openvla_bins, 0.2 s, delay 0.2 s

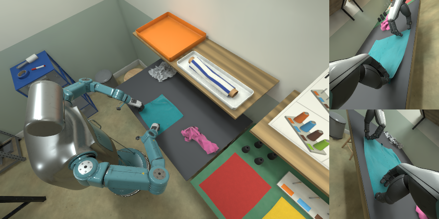R -62 168 1141, 13 47 87, 23 -87 43, 30, tips 15 24 124, 22 70 126, 4 69 125. L -198 5 1238, 13 50 86, -99 2 14, 0, tips 15 -44 122, 20 -54 124, 5 -52 123. Base. Camera 1073, -13 -49 -86

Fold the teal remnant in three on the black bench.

128 129 131 128 128 128 81 128 128 128 128 128 128 128 128 128 128 128 128 128 128 128 0 128 128 128 128 128 128 128 128 128 128 128 128
